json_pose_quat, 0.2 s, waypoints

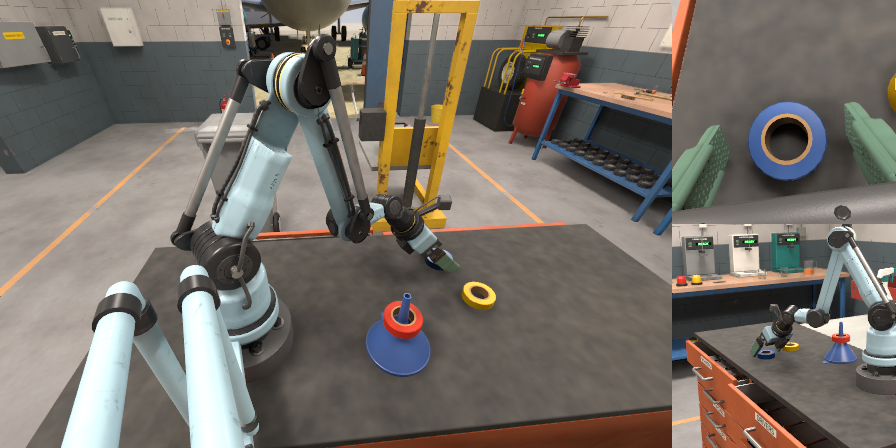R 455 56 29, 70 -8 -71, -12 -99 0, 94. Camera 32 -358 484, 30 77 -57, 93 -36 0
{"arm": {"position": [0.455, 0.056, 0.029], "rotation": [0.022, 0.923, -0.055, 0.380], "gripper": 0.094}}

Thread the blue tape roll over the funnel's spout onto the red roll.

{"arm": {"position": [0.458, 0.056, 0.021], "gripper": 0.054}}
